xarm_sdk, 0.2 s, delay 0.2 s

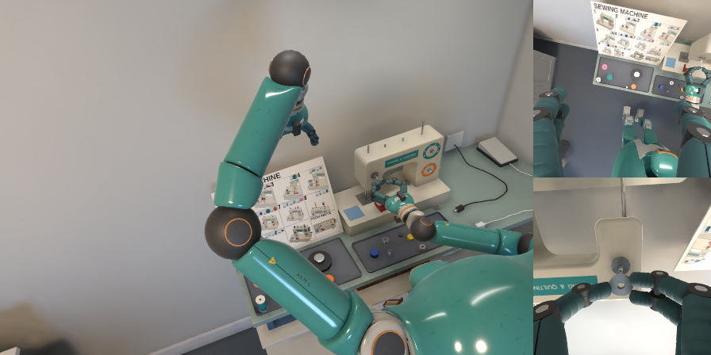R 594 -126 207, 100 0 0, 0 100 0, 18, tips 0 -20 130, 12 16 130, -12 15 131. L 423 230 601, 27 6 -96, 14 -99 -2, 126, tips 0 75 145, 12 -74 147, -12 -74 147. Base. Camera -246 401 1136, 75 -13 -65, -30 -94 -17
right.set_servo_cartesian([594.4, -125.6, 206.7, -162.7, 89.8, -163.0])
right.set_gripper_position(125)
right.move_thumb(0.0, -20.2, 130.2)
right.move_index(11.5, 15.5, 130.4)
right.move_middle(-11.5, 15.2, 130.8)
left.set_servo_cartesian([423.3, 230.2, 601.2, -178.5, -16.2, 7.8])
left.set_gripper_position(850)
left.move_thumb(0.0, 75.1, 145.4)
left.move_index(11.5, -74.1, 146.5)
left.move_middle(-11.5, -74.1, 146.5)
base.move(0.0, 0.0, 0.0)

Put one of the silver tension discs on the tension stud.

right.set_servo_cartesian([604.0, -125.5, 203.7, -159.8, 89.8, -160.5])
right.set_gripper_position(24)
right.move_thumb(0.0, -15.8, 127.8)
right.move_index(11.5, 12.1, 128.7)
right.move_middle(-11.5, 11.8, 129.1)
